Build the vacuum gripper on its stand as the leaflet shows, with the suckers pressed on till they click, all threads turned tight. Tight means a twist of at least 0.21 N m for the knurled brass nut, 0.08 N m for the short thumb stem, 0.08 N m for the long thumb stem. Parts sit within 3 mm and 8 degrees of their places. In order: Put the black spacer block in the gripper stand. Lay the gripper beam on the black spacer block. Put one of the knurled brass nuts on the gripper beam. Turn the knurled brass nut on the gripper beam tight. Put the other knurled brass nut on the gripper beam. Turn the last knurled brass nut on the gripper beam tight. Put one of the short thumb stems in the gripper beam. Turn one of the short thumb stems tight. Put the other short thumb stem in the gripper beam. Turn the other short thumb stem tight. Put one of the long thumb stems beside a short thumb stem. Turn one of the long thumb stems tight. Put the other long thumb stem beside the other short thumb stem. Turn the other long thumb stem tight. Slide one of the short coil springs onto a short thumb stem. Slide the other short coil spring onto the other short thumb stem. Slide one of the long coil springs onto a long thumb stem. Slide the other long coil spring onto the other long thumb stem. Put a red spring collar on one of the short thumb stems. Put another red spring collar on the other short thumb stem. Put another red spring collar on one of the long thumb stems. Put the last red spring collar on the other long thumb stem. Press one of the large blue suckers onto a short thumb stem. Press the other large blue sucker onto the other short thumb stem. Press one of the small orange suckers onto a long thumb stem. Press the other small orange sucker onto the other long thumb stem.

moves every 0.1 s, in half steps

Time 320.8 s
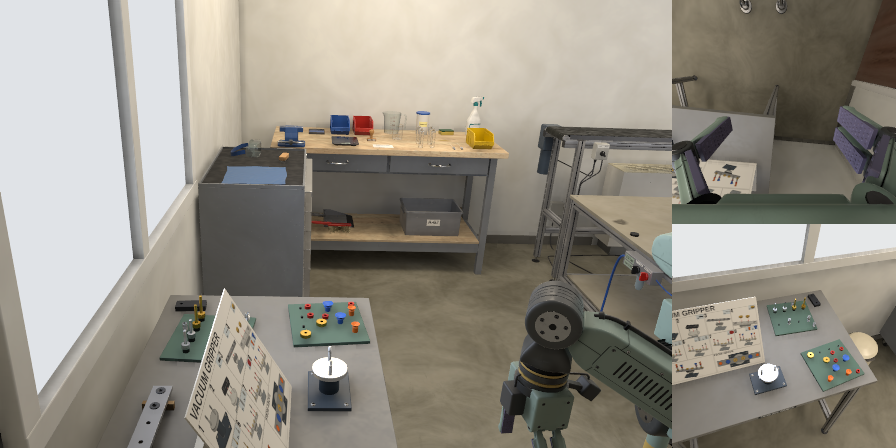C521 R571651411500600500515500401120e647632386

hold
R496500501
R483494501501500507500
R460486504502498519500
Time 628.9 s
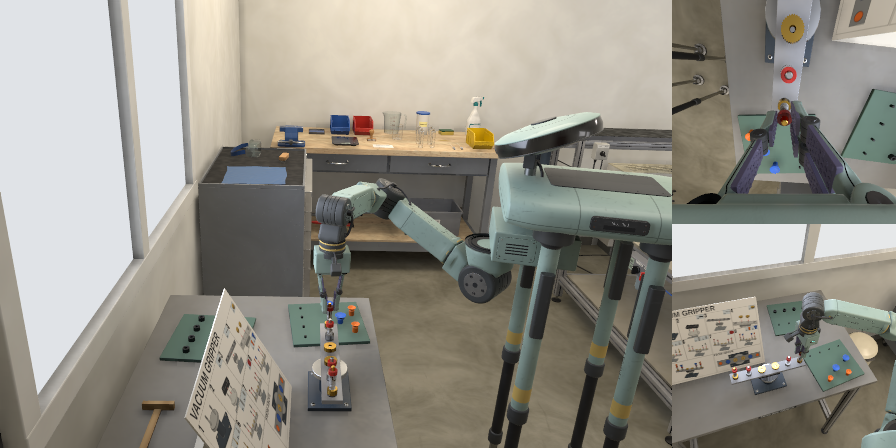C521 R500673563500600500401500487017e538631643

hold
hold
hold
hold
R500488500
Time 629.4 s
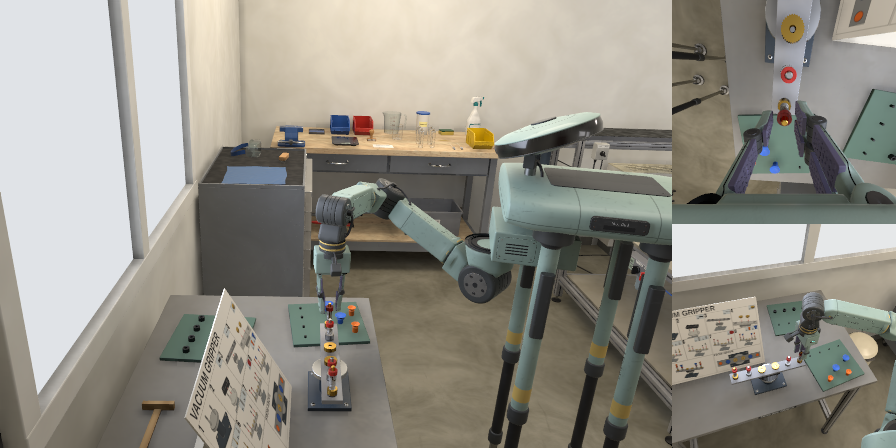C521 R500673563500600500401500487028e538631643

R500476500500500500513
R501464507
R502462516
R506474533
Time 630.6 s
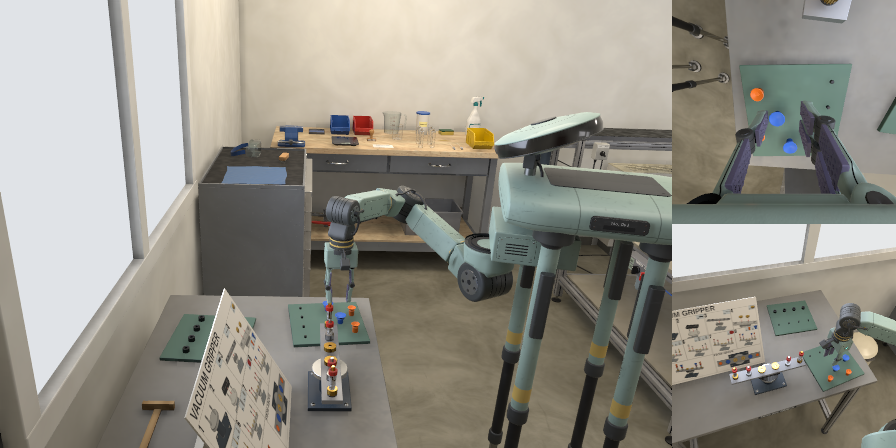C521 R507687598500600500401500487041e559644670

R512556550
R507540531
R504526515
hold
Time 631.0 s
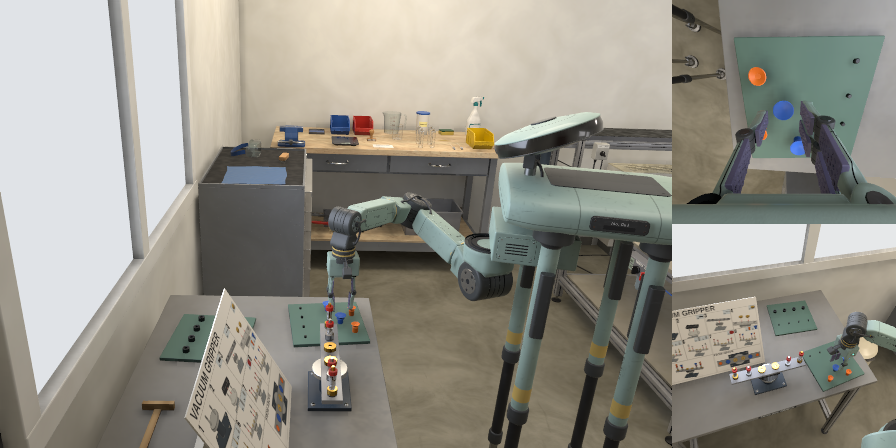C521 R509696605500600500401500487041e564651675

R500504500
hold
hold
hold
R498510501
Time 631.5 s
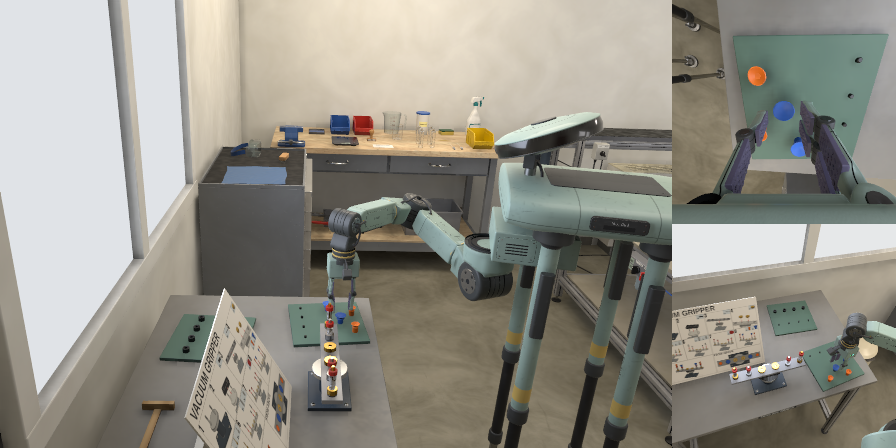C521 R509697605500600500401500487041e564651675

R498520501
R500530500
R500532500
R500528500
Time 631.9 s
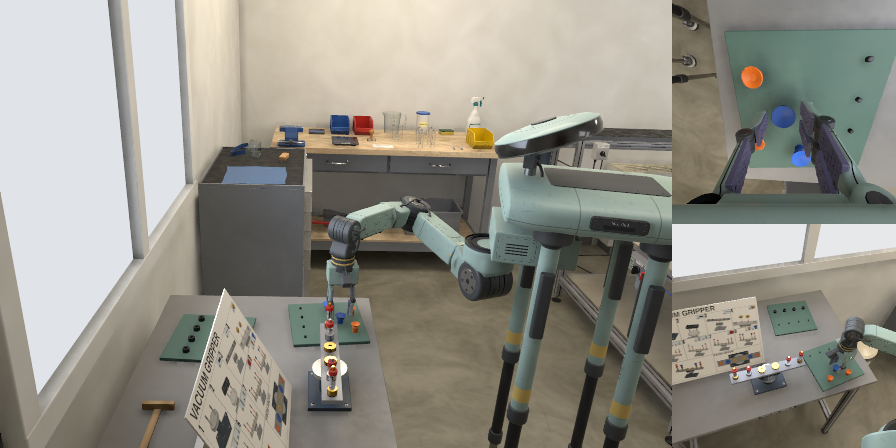C521 R509702605500600500401500487041e564653675

R500518500
R500508500
hold
hold
R500500500500500500460
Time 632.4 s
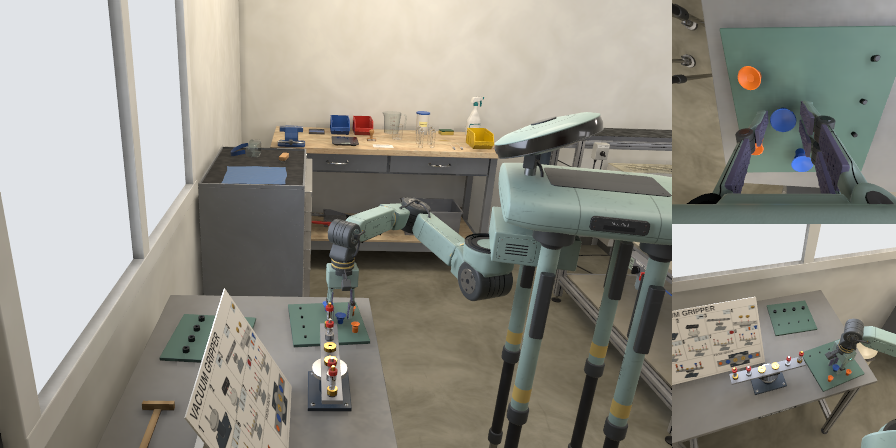C521 R509705605500600500401500487041e564655675

hold
hold
hold
hold
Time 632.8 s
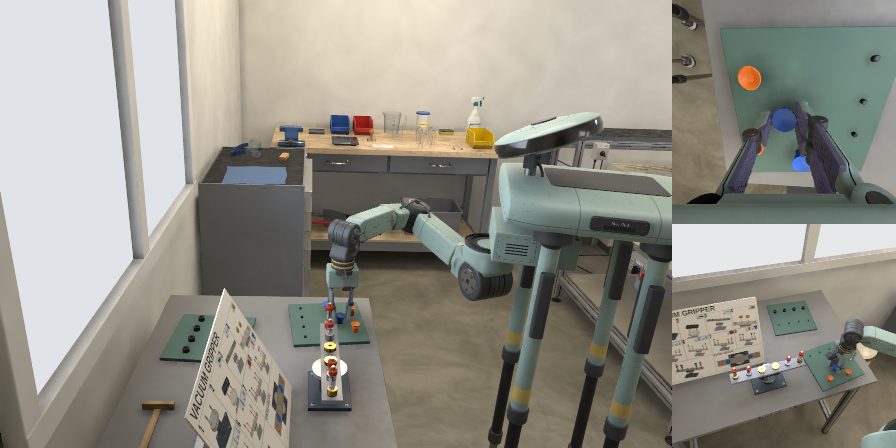C521 R509705605500600500401500487030e564655675

hold
hold
hold
R500488500
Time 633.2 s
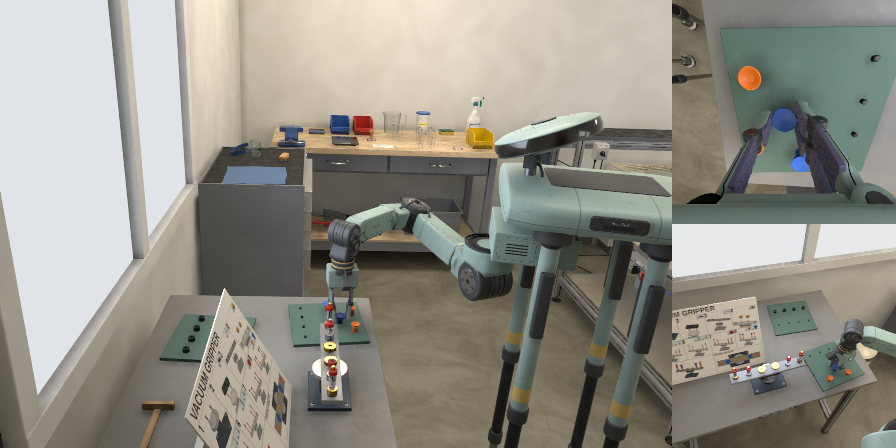C521 R509705605500600500401500487029e564655675

R500474500
R499450496
R498430488
R499408473
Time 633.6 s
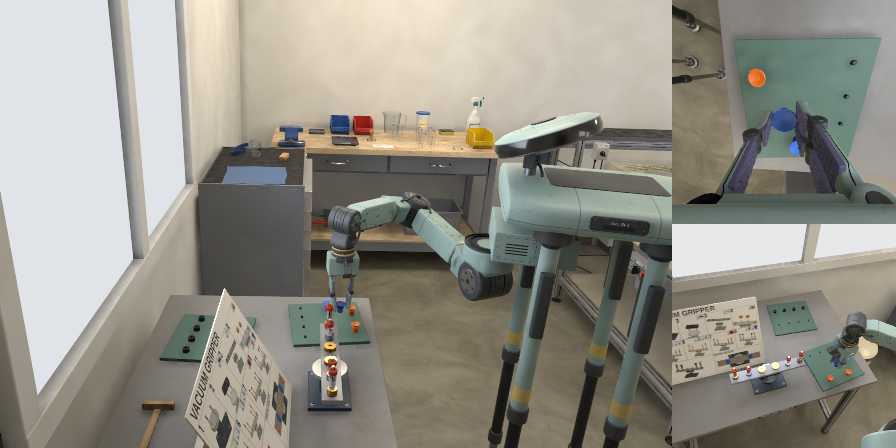C521 R508695604500600500401500487029e564649674

R498400456
R496402434
R494410418
R492424407
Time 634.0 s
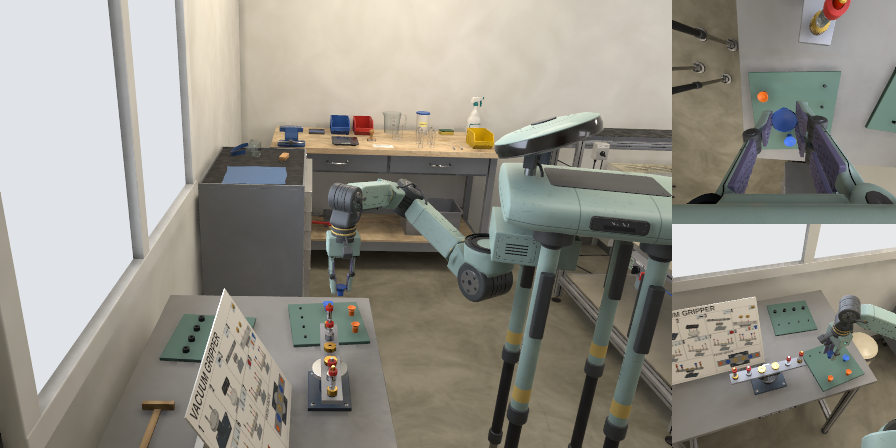C521 R508675592500600500401500487029e556637665

R492432397
R491444389
R490452385
R490460382e442470405
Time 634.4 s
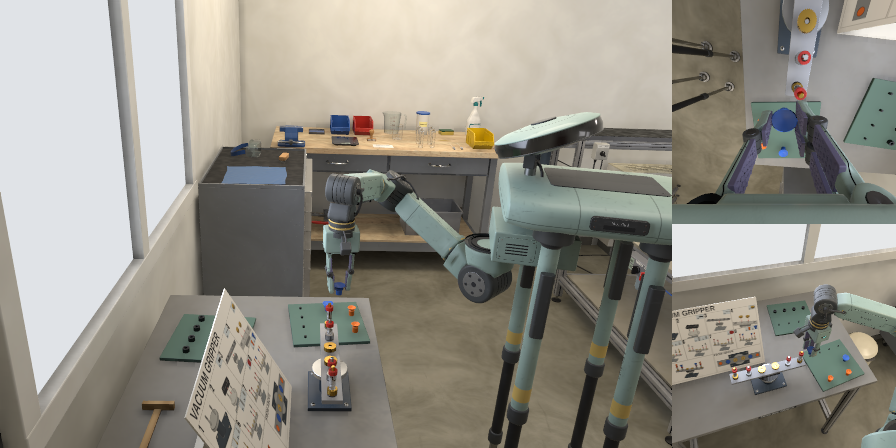C521 R506661566500600501401501487029e544626647

R492466381e436492400
R491474379e442494395
R489482378
R491488377
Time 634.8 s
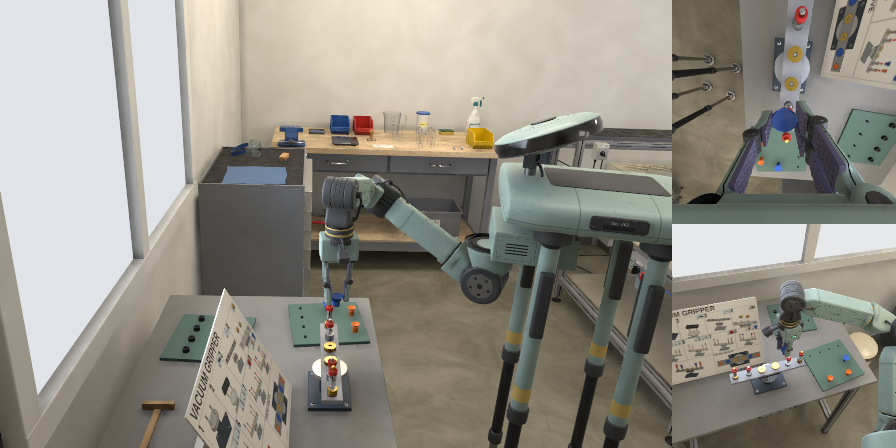C521 R504656544501600501401501487029e532623624

R491496379
R492504384e465520392
R490514395e468530403
R491524412
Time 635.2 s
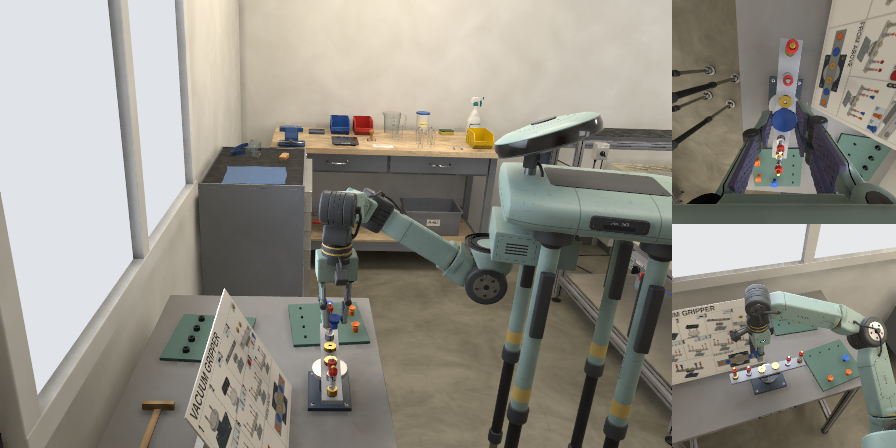C521 R502657517501600501401501487029e526625601

R493530437
R497528467
R497524487
R498512497
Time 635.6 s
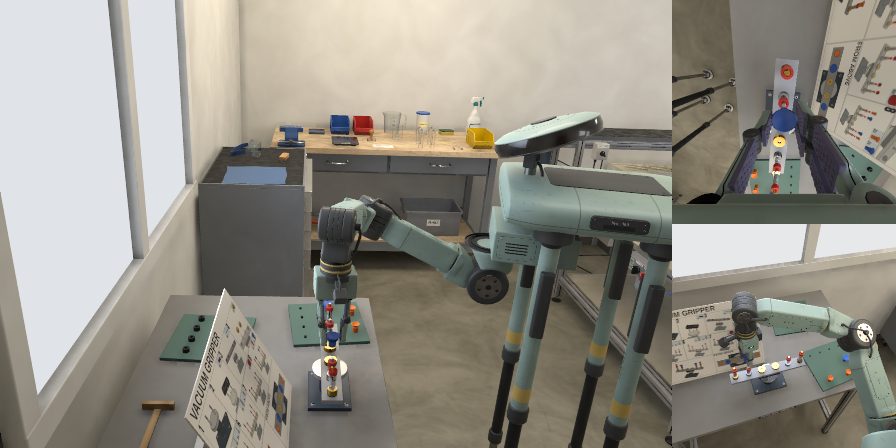C521 R502662510500600500401500487029e524627594

hold
R500500500
hold
hold
R500516500
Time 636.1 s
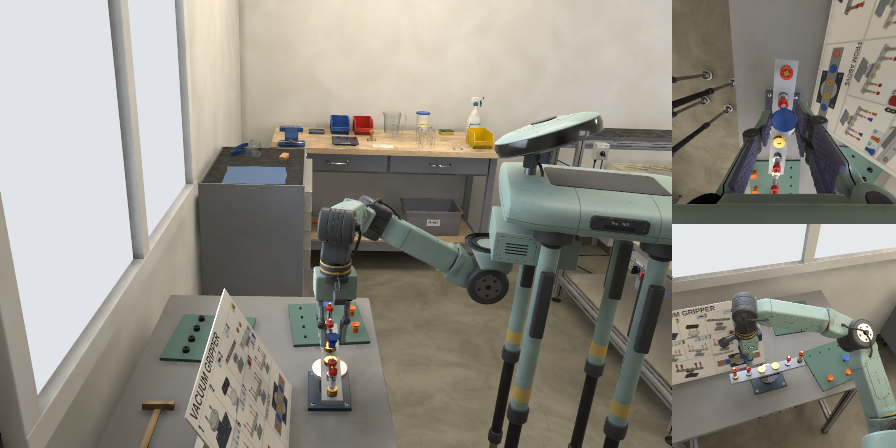C521 R502663510500600500401500487029e524627594

R503530500
R503534500
R501530502
R500526500
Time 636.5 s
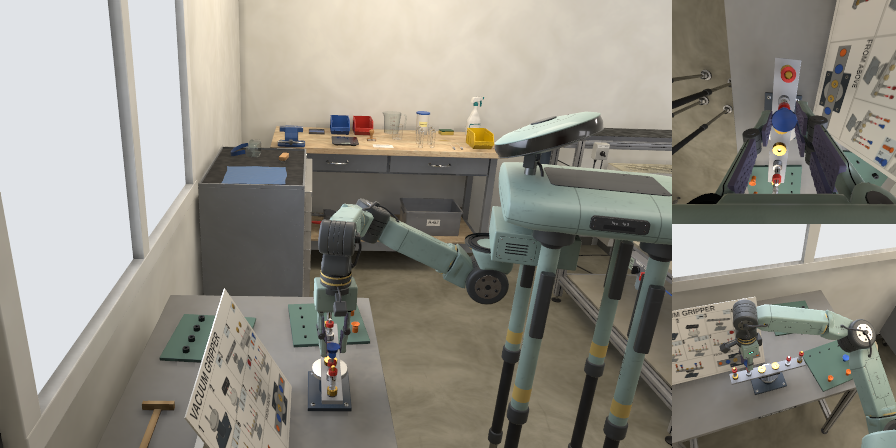C521 R502669510500600500401500487029e523630595

R500520500
R500512500
hold
hold
R500508500
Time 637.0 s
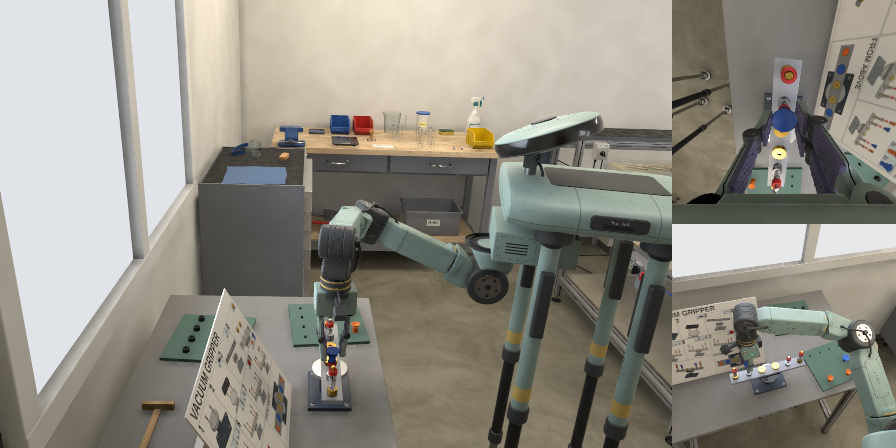C521 R502671510500600500401500487029e522631596

R500514500
R500518500
R499522498
hold
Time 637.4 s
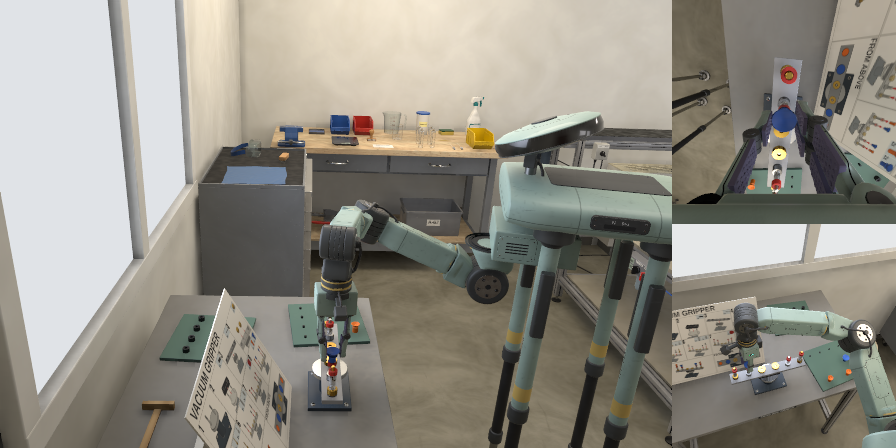C521 R502671510499600500401499487029e522631596

hold
R500508500
R500496500
R500494500
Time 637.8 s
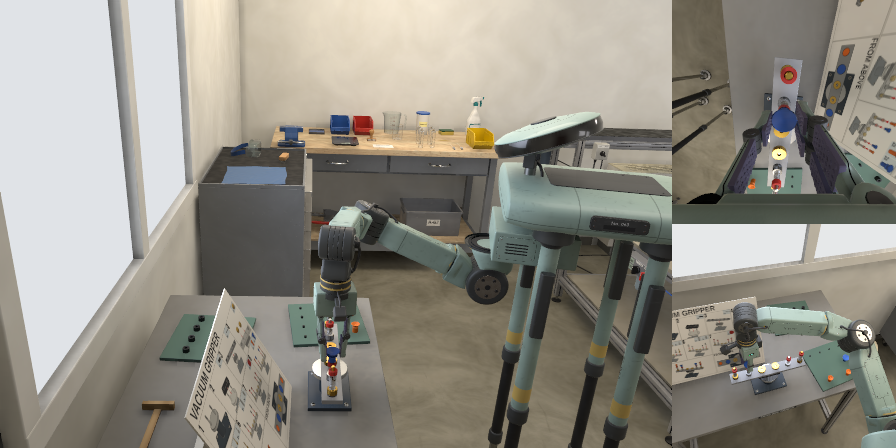C521 R502671510500600500401500487029e522631596

hold
hold
R500494500500500500512
hold
hold
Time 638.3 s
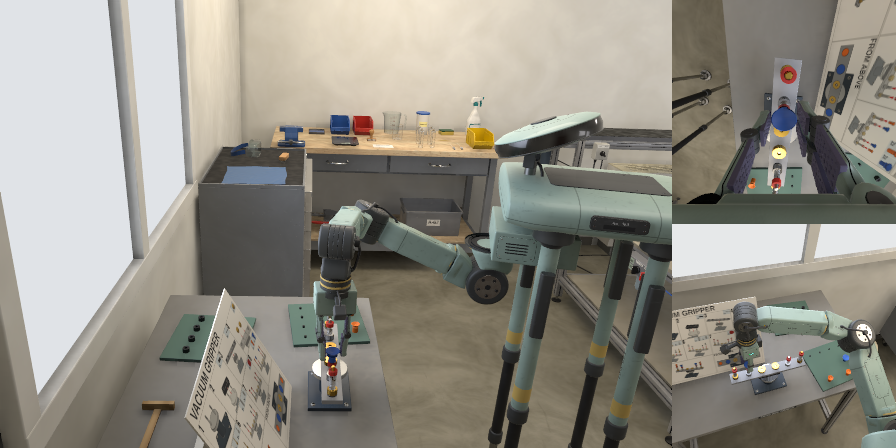C521 R502671510500600500401500487036e522631596

hold
hold
hold
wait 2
R500488500
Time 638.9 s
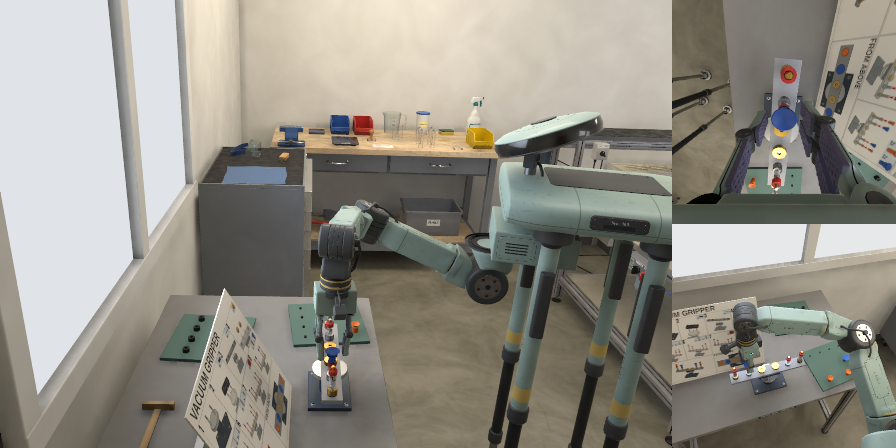C521 R502671510500600500401500487041e522631596

R500474503
R500462513
R500458528
R497464561
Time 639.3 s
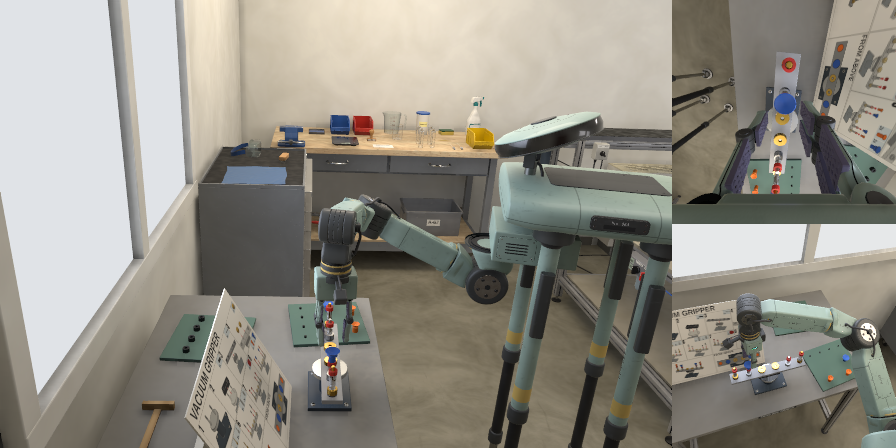C521 R502664513500600500401500487041e524628597

R498476594
R496488621
R497500631
R498510635
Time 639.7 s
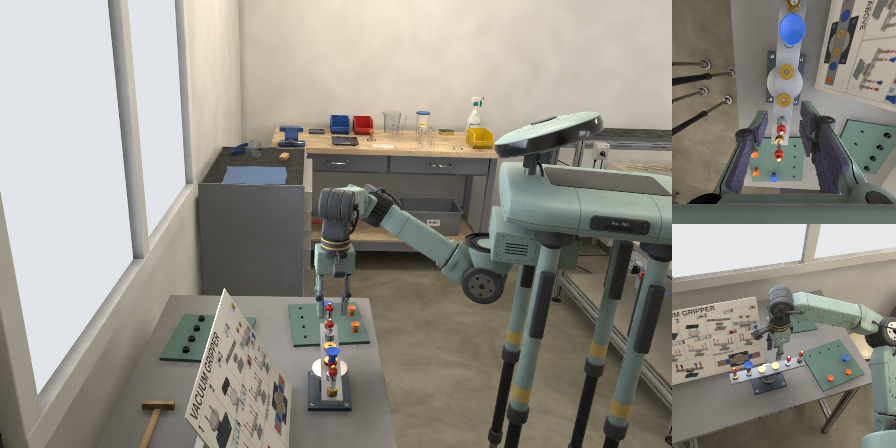C521 R501661539499600500401499487041e527627618

R498516635
R496520636
R496524636
R498530635
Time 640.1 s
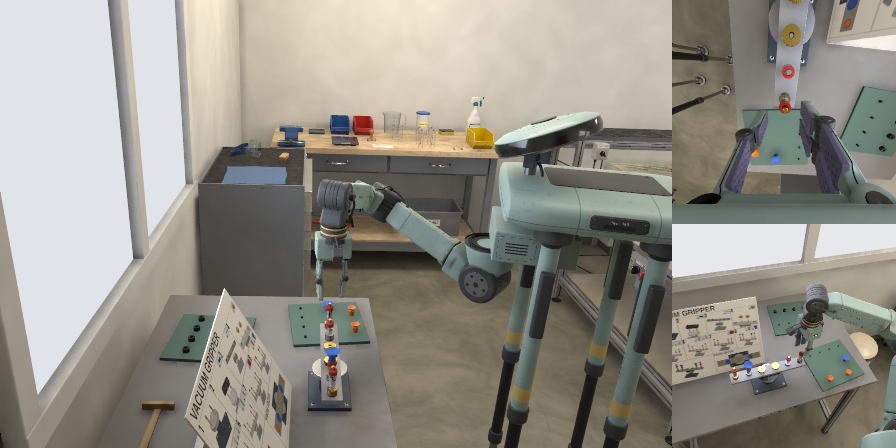C521 R501664564499600499401499487041e536633642

R498534635e570520598
R498540632e577516590
R498542629e582510580
R497550625e582512570
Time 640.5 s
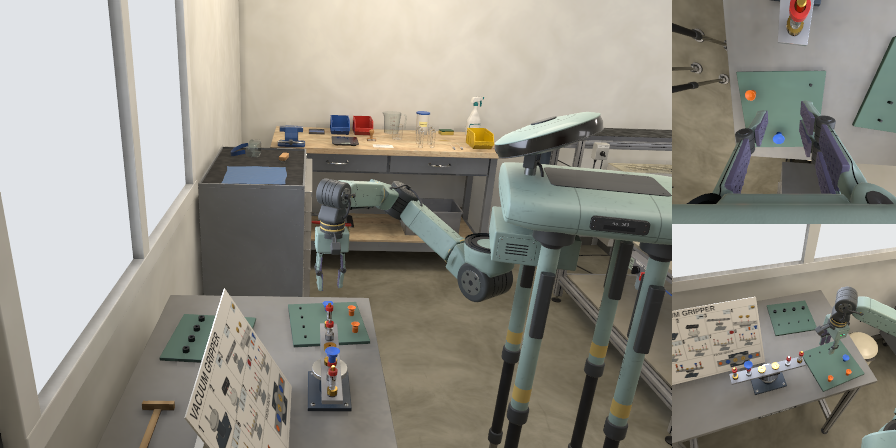C521 R500673594500600500401500487041e551638661

R498556622
R496564613e569532555
R497570602e568518543
R499570575e551516531
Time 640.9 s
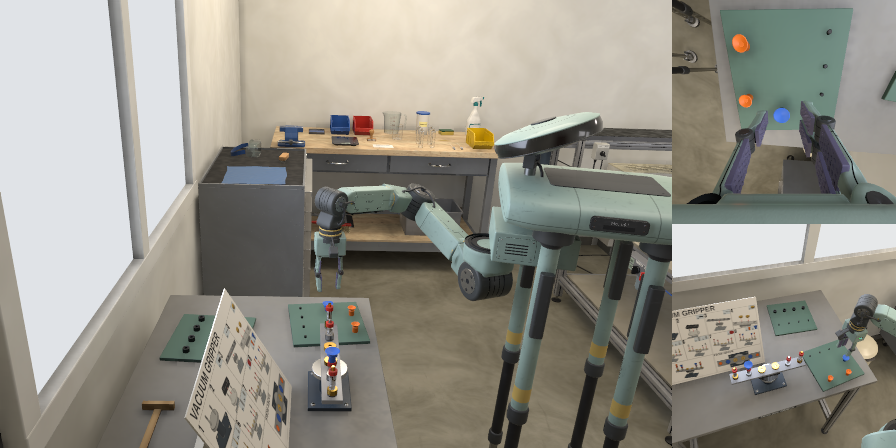C521 R499687617500600500401500487041e566643673

R499564550
R499548524
R500532510
R501514502
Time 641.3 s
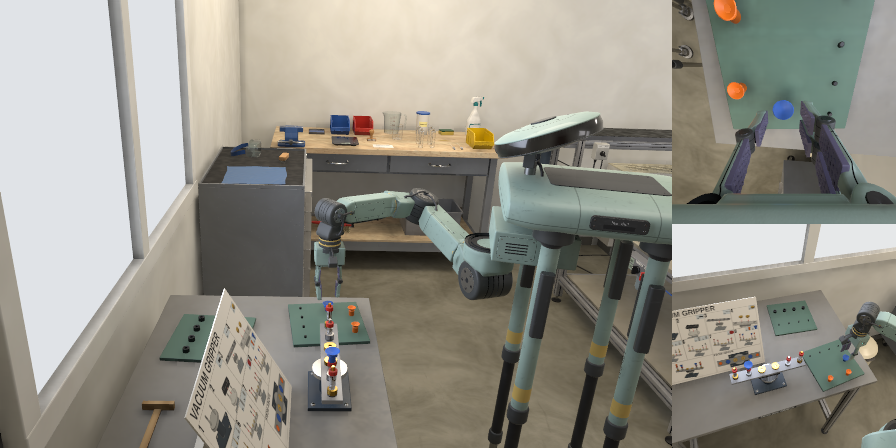C521 R499696622500600500401500487041e570647677

R500506500
hold
R500500500
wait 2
R500510500
R500520500
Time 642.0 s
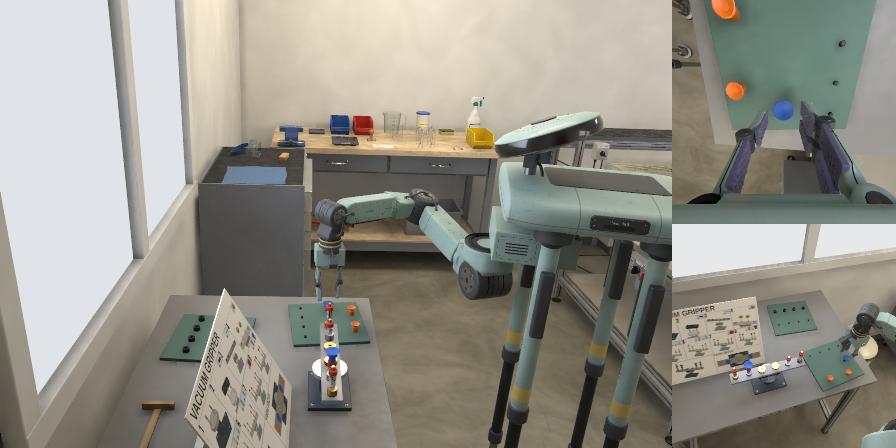C521 R499697622500600500401500487041e570648677

R501530502
R501534502
R500528500
R500518500
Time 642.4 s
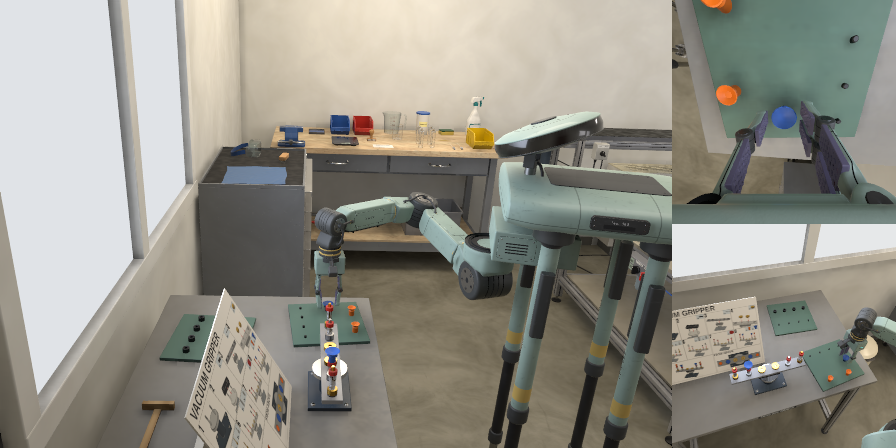C521 R500704622500600500401500487041e570651677

R500508500
hold
hold
R500500500500500500460
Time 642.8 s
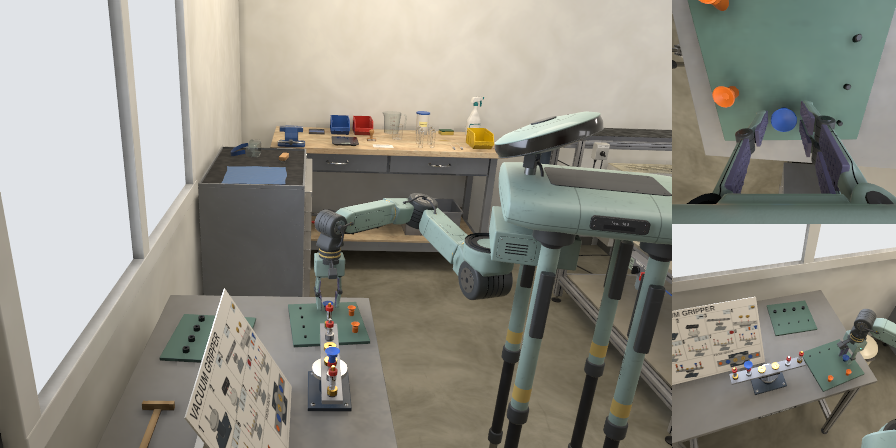C521 R500705622500600500401500487041e570651678

hold
hold
hold
hold
